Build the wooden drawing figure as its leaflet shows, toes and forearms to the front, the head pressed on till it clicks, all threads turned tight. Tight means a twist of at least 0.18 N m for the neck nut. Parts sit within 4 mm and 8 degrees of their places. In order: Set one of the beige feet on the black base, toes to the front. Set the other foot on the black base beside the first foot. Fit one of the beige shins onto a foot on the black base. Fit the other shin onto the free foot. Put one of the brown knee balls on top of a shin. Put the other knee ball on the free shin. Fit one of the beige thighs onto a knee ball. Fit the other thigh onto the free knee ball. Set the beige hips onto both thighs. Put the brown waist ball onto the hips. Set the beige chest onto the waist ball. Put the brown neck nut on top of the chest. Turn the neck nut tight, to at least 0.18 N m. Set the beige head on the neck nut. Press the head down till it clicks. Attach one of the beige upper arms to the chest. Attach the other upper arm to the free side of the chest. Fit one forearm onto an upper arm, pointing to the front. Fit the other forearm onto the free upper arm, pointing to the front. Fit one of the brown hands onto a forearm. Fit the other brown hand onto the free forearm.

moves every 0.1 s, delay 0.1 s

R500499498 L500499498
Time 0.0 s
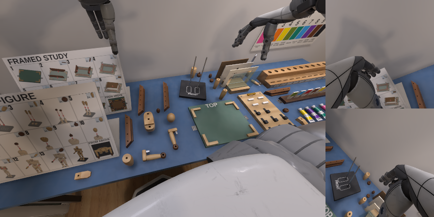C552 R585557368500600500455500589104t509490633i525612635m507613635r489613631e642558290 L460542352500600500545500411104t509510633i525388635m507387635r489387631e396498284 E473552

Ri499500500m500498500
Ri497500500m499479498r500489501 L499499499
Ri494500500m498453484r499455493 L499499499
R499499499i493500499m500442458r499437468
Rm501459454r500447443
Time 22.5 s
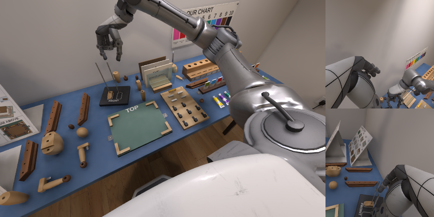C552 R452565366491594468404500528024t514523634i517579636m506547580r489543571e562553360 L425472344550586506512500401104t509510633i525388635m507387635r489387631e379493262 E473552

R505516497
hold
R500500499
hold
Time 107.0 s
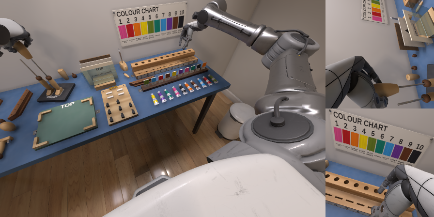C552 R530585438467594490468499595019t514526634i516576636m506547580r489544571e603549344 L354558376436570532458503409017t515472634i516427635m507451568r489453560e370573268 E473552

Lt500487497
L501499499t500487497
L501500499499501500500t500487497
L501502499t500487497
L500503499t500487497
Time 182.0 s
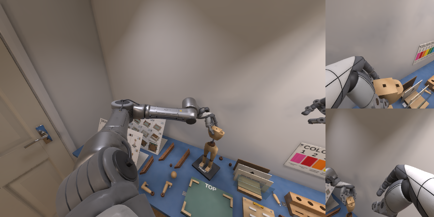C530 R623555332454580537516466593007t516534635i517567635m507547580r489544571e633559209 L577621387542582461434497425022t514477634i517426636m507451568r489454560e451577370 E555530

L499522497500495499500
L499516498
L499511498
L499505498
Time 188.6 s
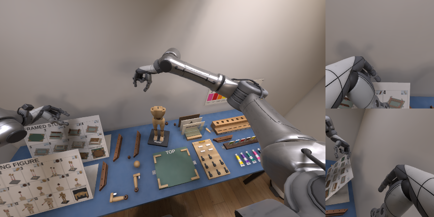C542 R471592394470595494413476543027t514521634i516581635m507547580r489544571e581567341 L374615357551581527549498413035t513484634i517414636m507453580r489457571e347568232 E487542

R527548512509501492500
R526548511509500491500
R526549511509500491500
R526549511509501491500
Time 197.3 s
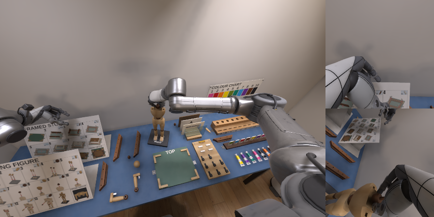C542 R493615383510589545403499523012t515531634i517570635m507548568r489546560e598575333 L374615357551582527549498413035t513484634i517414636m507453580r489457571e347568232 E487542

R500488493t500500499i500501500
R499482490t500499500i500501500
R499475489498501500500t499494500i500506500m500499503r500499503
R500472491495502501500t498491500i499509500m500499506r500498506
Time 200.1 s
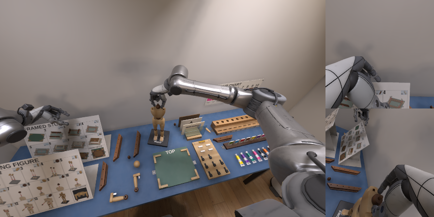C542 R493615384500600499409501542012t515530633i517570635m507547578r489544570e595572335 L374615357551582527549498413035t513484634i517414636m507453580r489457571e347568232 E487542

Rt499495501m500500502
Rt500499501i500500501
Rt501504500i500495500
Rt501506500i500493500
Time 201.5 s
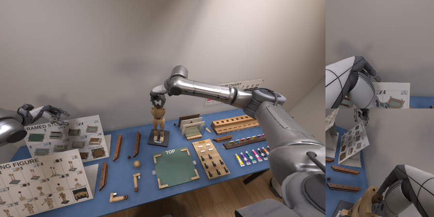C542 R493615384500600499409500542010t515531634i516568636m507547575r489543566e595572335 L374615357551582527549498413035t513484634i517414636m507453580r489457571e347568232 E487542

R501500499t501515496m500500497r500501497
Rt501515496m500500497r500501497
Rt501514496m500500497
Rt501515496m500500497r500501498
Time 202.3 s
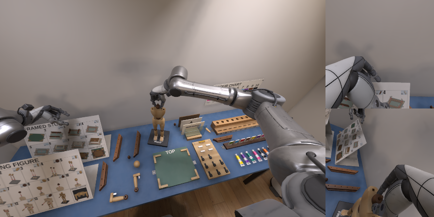C542 R493615384500600499417501556011t515531634i516568635m507548568r489546560e595575334 L374615357551582527549498413035t513484634i517414636m507453580r489457571e347568232 E487542

R501500499500551500500t501515496
R500500499501554500500t501515496e467518507
R500500499501554500500t501515496
R501500499501554499500t501515496
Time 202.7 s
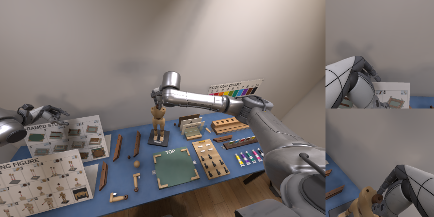C542 R493615384499600499472501596011t515531634i516568635m507548568r489547560e584582336 L374614357551582527549498413035t513484634i517414636m507453580r489457571e347568233 E487542

R501500499500555499500t501515496e448507510
R500500498500555499500t501515496e451487514
R499500498500554499500t501515496e458456520
R500499499500553499500t501515496e461431522
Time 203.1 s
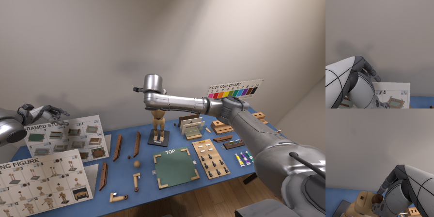C542 R493616384498600499537501593011t515531634i516568635m507548568r489547560e570583340 L374615358551582527549498413035t513484634i517414636m507453580r489457571e347568233 E487542

R502499500500554499500t500515496e459427517
R503499500500555499500t500515496e456440509
R502499499499550499500t500515496e458456503
R501499499499542500500t500515496e465473500
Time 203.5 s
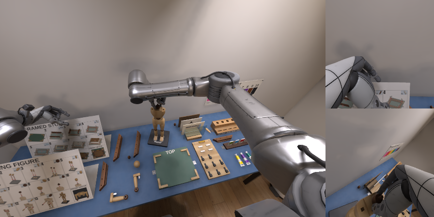C542 R493616384499600501591501542011t515531634i516568635m507548568r489547560e555557346 L374615358551582527549498413035t513484634i517414636m507453580r489457571e347569233 E487542

R501499499499528500500t500515496
R501499499500514500500t500515496e486497499
Rt500515496
Rt500515496
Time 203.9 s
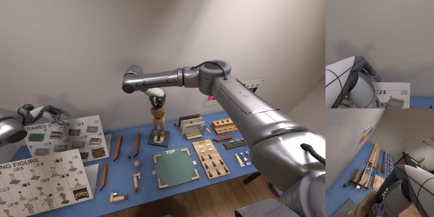C542 R494615384500600501600500501011t515531634i516568635m507548568r489547560e546550346 L374614357551582527549498413035t513484634i517414636m507453580r489457571e347568232 E487542

Rt500515496
Rt500515496
Rt500515496
R501500498t500515496
Rt500515496
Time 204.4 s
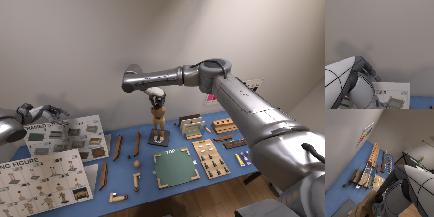C542 R493615384500600501600500501011t515531634i516568635m507548568r489547560e546549346 L374614357551582527549498413035t513484634i517414636m507453580r489457571e347568232 E487542

Rt500515496
Rt500515496
Rt500515496
Rt500511497i502489497
R501499498500499500500t500504499i501496499e495497500
R501499498500496500500t500499500i500501500e498491499
R501498499500487500500e499483500
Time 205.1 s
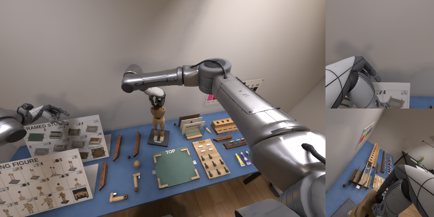C542 R493615384500600501600500502012t515531634i517569636m507548568r489547560e546547346 L374614357551582527549498413035t513484634i517414636m507453580r489457571e347568232 E487542

R502498499500475500500t500499500e508480500
R502497499500462500500t500499500i500500499
R502497499500452500500t500497500i500502500
R502497499500447500500t499493500i500507500m500499503r500499503e537486499
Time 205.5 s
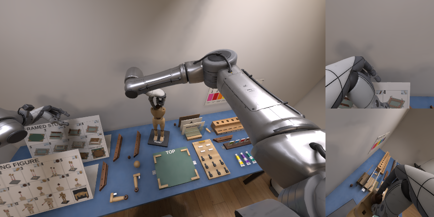C542 R493615384500600500591500542014t515529634i516571635m507548568r489547560e554540346 L374615357551581527549498413035t513484634i517414636m507453580r489457571e347568232 E487542

R502499499500446501500t499493500i500510500m500499506r500499506
R501499499500446501500i500507500m499500507r500499506
R501499499500446501500i500503500m499500507r500499506e545496494
R501499499500446501500i500499500m500500506r500498505
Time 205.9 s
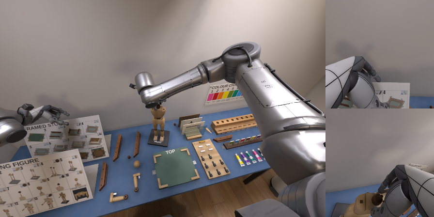C542 R493615384500600500537500593025t514522634i516580635m507548574r489545566e571536345 L374614357551581527549498413035t513484634i517414636m507453580r489457571e347568232 E487542

R502499499500446501500i500499500m500500502e546496489
R503500499499446501500m500500502r500499502
R502498499499446501500m500500502
R502499500499446501500e523487490
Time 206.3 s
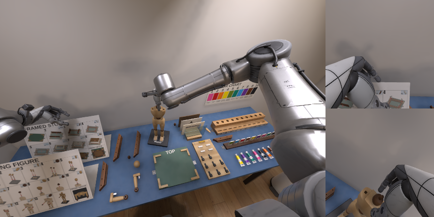C542 R493615383501600499462501592025t514522634i516579636m507547578r489543571e587534340 L374614357551582527549498413035t513484634i517414636m507453580r489457571e347568232 E487542

R502499500499448502500
R501498501500458502500e492468496
R501497501500468502500
R501497502500474501500e481479501
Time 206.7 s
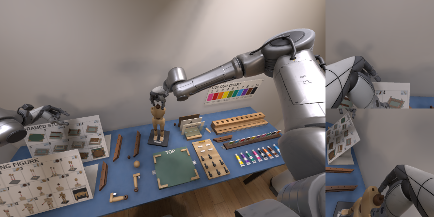C542 R493615383501600500413501549025t514522634i516579636m507547580r489543571e586522338 L374614357551582527549498413035t513484634i517414636m507453580r489457571e347568232 E487542

R501497502500475500500e496510504
R500500499500470500500e508545508
R502501497499463500500e507563510
R504501498499460500500
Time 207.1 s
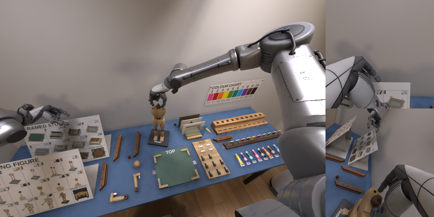C542 R493614384501600500402501518025t514522634i516579636m507547580r489543571e587528339 L374615358551581527549498413035t513484634i517414636m507453580r489457571e347568233 E487542

R502500498499462500500
R500500498500469500500
R500500497500482500500
hold
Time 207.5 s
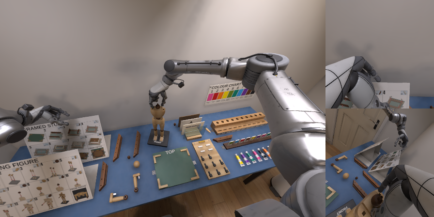C542 R493615383500600500406500467025t514522634i516579636m507547580r489543571e583544342 L374615357551582527549498413035t513484634i517414636m507453580r489457571e347568232 E487542

hold
hold
hold
hold
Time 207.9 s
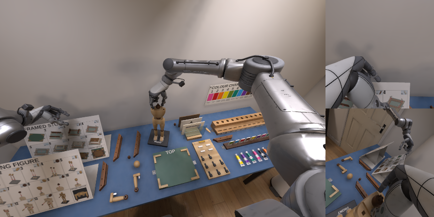C542 R493615383500600500407500462025t514522634i516579636m507547580r489543571e582545343 L374614357551582527549498413035t513484634i517414636m507453580r489457571e347568232 E487542

R501499500
R501499501
hold
hold
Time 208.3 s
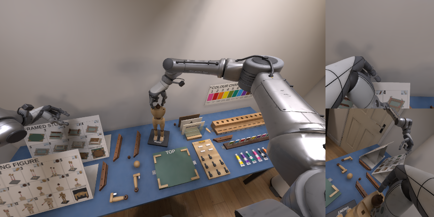C542 R493615384500600500407500462025t514522634i516579636m507547580r489543571e582545343 L374615357551581527549498413035t513484634i517414636m507453580r489457571e347568232 E487542

Rt500501500i500499500
Rt501504500i500495500
Rt501508500i500492500
Rt502510500i500490500
Rt502510500i500494500
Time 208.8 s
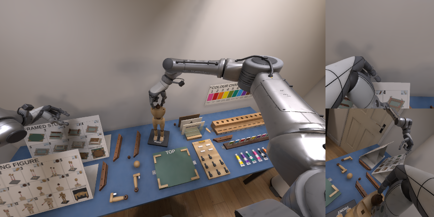C542 R493615384500600500407500462015t515529634i516572636m507547580r489543571e581545343 L374615357551582527549498413035t513484634i517414636m507453580r489457571e347568232 E487542

Rt500498500i500494500
Rt500502499i500495499
Rt500507498i501490497m500500498r500500498
Rt501515496i502488496m500500496r500500497
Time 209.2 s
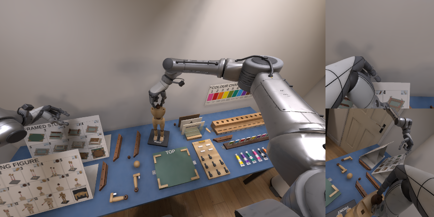C542 R493615384500600500407500462013t515529634i516569636m507547580r489543571e581545343 L374615357551582527549498413035t513484634i517414636m507453580r489457571e347568232 E487542

R502499498500508500500t501516496i502487496r500500497
R502499498500521500500t501516496i502487496m500500497r500500497
R502499499500532500500t501516496m500500497r500500497e516481494
R502499499500539500500t501515496m500500497r500500497
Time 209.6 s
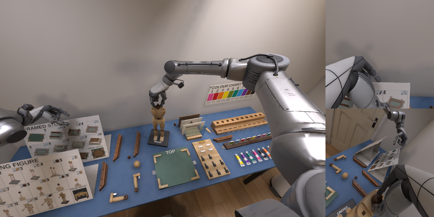C542 R493615384501600500402501480011t515530634i517568635m507547576r489544567e584544342 L374615357551581527549498413035t513484634i517414636m507453580r489457571e347568232 E487542

R501499499501541500500t501515496m500500497r500501497e505459493
R501499498501538501500t501515496m500500497r500501497
R501499497500534501500t501515496m500500497r500501497e505489496
R500500497500532501500t501515496m500500497r500501497e513524499
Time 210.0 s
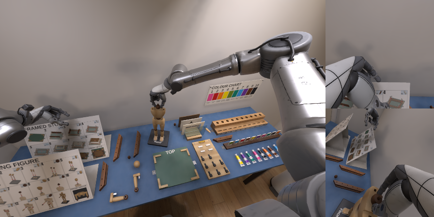C542 R493615384501600499406501533011t515530634i517568635m507548572r489544563e588529339 L374615357551581527549498413035t513484634i517414636m507453580r489457571e347568233 E487542

R501500499501538500500t501515496m500500497
R502500500501547501500t501515496m500501498r500501499
R501500500501553501500t501515496m500501498r500501499
R500499499501555500500t501515496
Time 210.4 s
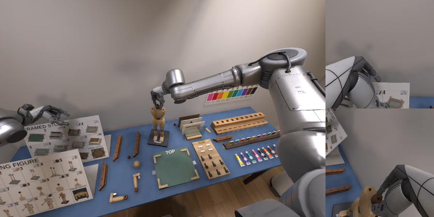C542 R493615384500600498447501585012t515530634i517568635m507548568r489546560e591542339 L374615357551582527549498413035t513484634i517414636m507453580r489457571e346568232 E487542

R500499499501555500500t501515496
R500499499501555499500t501515496e456511514
R500500499500555499500t501515496e449507513
R501500499500555499500t501515496
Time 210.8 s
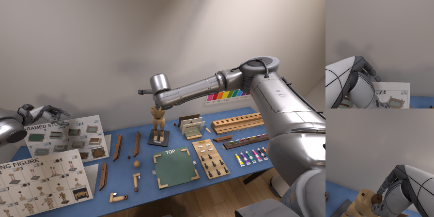C542 R493615384498600499512501599012t515530634i516568635m507549567r489546560e581546343 L374615357551582527549498413035t513484634i517414636m507453580r489457571e347568233 E487542

R501500498500555499500t501515496e447505508
R501500498499555498500t501515496e443487505 Le501501503
R500500498499554498500t501515496e440467501
R501500498499554498500t501515496e439460496
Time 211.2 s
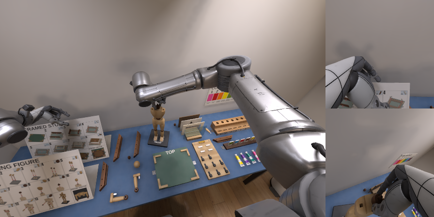C542 R493616384498600501583501556011t515531634i516568635m507549567r489546560e556542347 L374615357551582527549498413035t513484634i517414636m507453580r489457571e347569233 E487542

R501499498499549499500t501515496e444465493
R501499498499540499500t501515496e453474491
R501498498499525500500t501515496e468484493
R501498498499511500500t501514496
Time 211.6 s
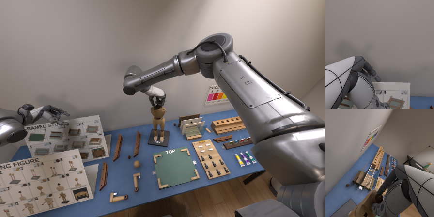C542 R494615384500600501600500504011t515531634i516568635m507549567r489546560e540530344 L374615357551581527549498413035t513484634i517414636m507453580r489457571e347569233 E487542

R501499498500503500500t501515496
Rt501515496
Rt501515496
Rt501515496
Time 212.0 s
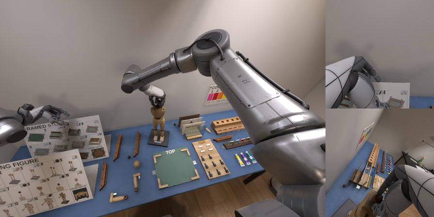C542 R493615384500600501600500501011t515531634i516568635m507549567r489546560e538529343 L374614357551582527549498413035t513484634i517414636m507453580r489457571e347568232 E487542

R501499499t501515496
Rt500510498i501491498
R501499499500499500500t500502500i500498500e495498498
R501499499500494500500t500499500i500501500e493492497
R501498499499484500500
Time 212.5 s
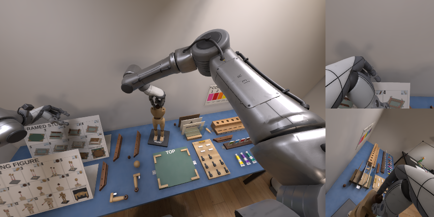C542 R493615384500600501600500501012t515531634i516569636m507549567r489546560e538529343 L374615357551582527549498413035t513484634i517414636m507453580r489457571e347568232 E487542

R501498499500473501500t500499499i500500499e510488499
R502498499500460501500t500499500i500500499
R503497499500451500500t499496500i500502500
R502497499500447500500t499493500i500508500m500499505r500498504
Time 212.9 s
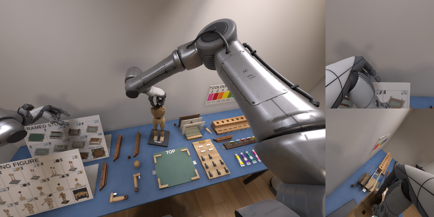C542 R493615384500600500593500537015t515529634i516571635m507549567r489546560e542523342 L374615357551581527549498413035t513484634i517414636m507453580r489457571e347568232 E487542

R502499499500446501500i500509500m500498508r500497507
R501500499500446501500i500506500m500499509r500497507
R502500499500446501500m499500507r500499506e548499497
R502500499500446501500r500500504
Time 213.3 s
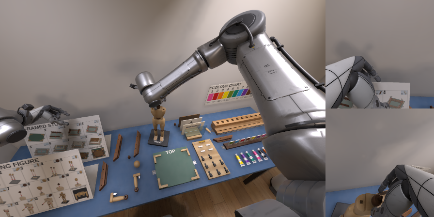C542 R493615384500600500542500591024t514522634i516579635m507547575r489543566e559519342 L374614357551581527549498413035t513484634i517414636m507453580r489457571e347568233 E487542

R502499499500446501500i500499500m500500503r500501503e547503494
R502499499500446501500
R502499499500446501500m500500501r500500501e532499492
R502500500499446502500
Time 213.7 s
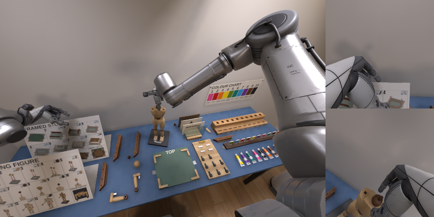C542 R493615384501600499459501591025t514522634i516579635m507547580r489544571e580519339 L374615357551582527549498413035t513484634i517414636m507453580r489457571e347569233 E487542

R502499500499448502500
R501499500499455502500
R500497502500462502500e448463496
R499495504501464502500e453480500
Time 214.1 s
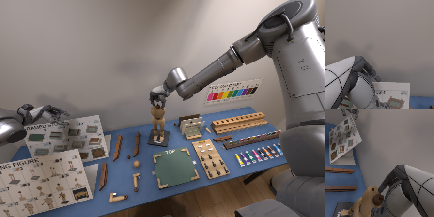C542 R493615383501600499413501549025t514522634i516579635m507547580r489543571e576511337 L374614357551582527549498413035t513484634i517414636m507453580r489457571e346568232 E487542

R501497501500459500500e469505507
R504501499499454499500e480525513
R506504499499457499500e487534515
R504503500499466499500e492535513
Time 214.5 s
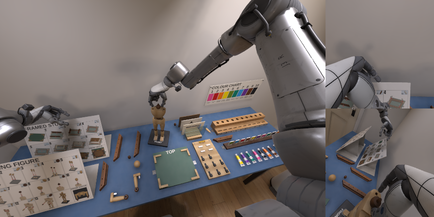C542 R493615384500600500401500485025t514522634i516579635m507547580r489543571e564512340 L374615358551582527549498413035t513484634i517414636m507453580r489457571e347569233 E487542

R502501500499480500500e494525509
hold
hold
hold
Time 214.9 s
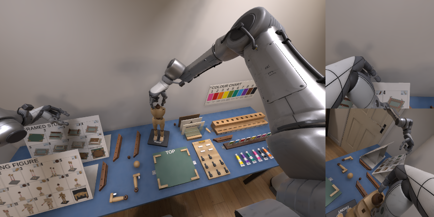C542 R493615384500600500408500461025t514522634i516579635m507547580r489543571e563517341 L374615357551582527549498413035t513484634i517414636m507453580r489457571e347568232 E487542

Rt500501500i500499500
Rt501504500i500495500
Rt501508500i500492500
Rt501510500i500489500
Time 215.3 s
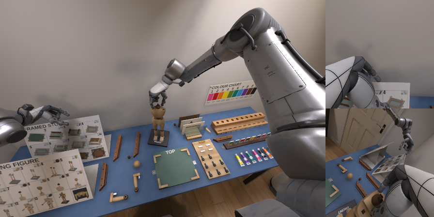C542 R493615384500600499408500462021t514524634i516577635m507547580r489543571e562518341 L374615357551582527549498413035t513484634i517414636m507453580r489457571e347568232 E487542

Rt501510500i500493500
Rt500499500i500495500
Rt500502499i501495498
Rt500508498i501490497m500500497r500500497
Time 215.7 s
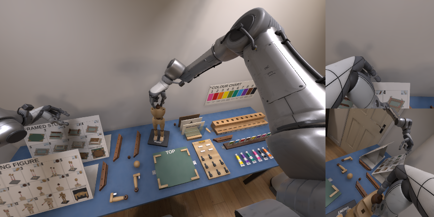C542 R493615384500600499408500462013t515529634i516570636m507547580r489543571e562518342 L374615357551582527549498413035t513484634i517414636m507453580r489457571e347568232 E487542

R501500499500502500500t501515496i502487496
R501499499500512500500t501514496m500500496r500500497e513504500
R501499499500525500500t501515496i502487496m500500497r500500497e524501497
R502499499501538500500t501514496m500500497r500500497
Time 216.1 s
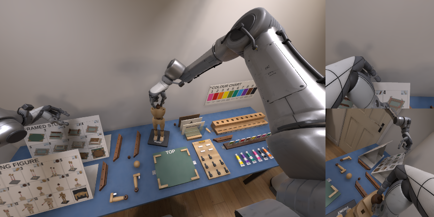C542 R493616384501600499404501472011t515530634i517569635m507547576r489543568e568518341 L374615357551581527549498413035t513484634i517414636m507453580r489457571e347568232 E487542

R502498498501546500500t501514496m500500497r500500497
R501498498500550500500t501514496m500500497r500501497
R500498499500551501500t501514496m500500497r500501497
R501499499501551500500t501514496m500500497r500501497
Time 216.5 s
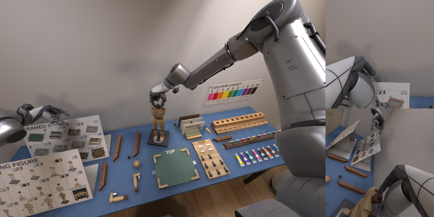C542 R493615384501600498406501535011t515531634i517569635m507547572r489544564e573510337 L374614357551582527549498413035t513484634i517414636m507453580r489457571e347568232 E487542

R501499500501551500500t501514496m500500497r500501498e488489498
R501498500501550500500t501514496m500501497r500501498e491502503
R502499499501549500500t501514496r500501499e495519509
R503500498500544499500t501514496r500502499e491520510
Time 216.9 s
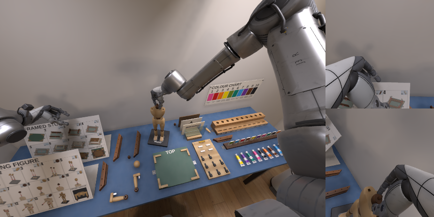C542 R493615384499600499445500583011t515531634i517569635m507548569r489545561e571508337 L374615357551581527549498413035t513484634i517414636m507453580r489457571e347568232 E487542

R503500498500535499500t501514496
R502499498501520499500t501514496
R501499498501508499500t501514496
Rt501514496
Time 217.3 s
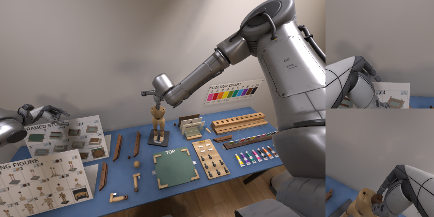C542 R493616384499600500491500600012t515531634i517569635m507548568r489547560e568513339 L374615357551582527549498413035t513484634i517414636m507453580r489457571e347569232 E487542

Rt501514496
Rt500509498i501491498
R501499499t500505499i501495499
Rt500506499m500500501r500499501
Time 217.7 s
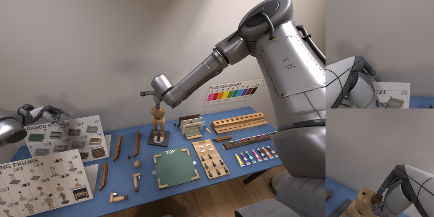C542 R493616384499600500492500600012t515531634i516569635m507548568r489547560e567513339 L374615357551582527549498413035t513484634i517414636m507453580r489457571e347569232 E487542

R500498498t500506499r500499502
Rt500506499m500500502
hold
R502499499
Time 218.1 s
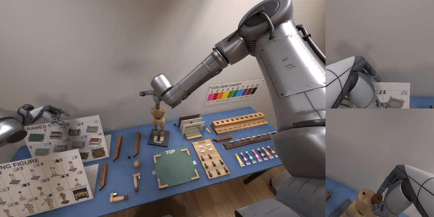C542 R493615384499600500492500600013t515530634i517569635m507548570r489546562e567513339 L374615357551582527549498413035t513484634i517414636m507453580r489457571e347569232 E487542

hold
R502499499500499500500t500503499i500497499
R501499499500498500500t500500499i500499500
R501498499500492500500t500499500i500501500
R501498499500481500500
